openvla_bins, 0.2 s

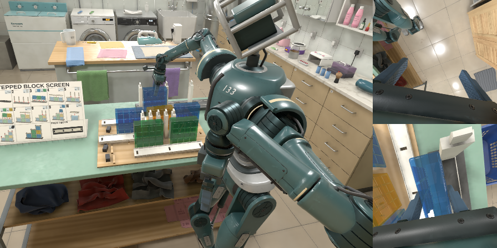R -193 -196 1597, -27 84 47, -27 -53 80, 50. L 65 162 657, -7 84 54, -35 48 -80, 110. Base. Camera 855, 7 -84 -53

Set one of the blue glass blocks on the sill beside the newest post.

127 125 133 127 128 128 92 128 128 128 128 128 128 255 128 128 128
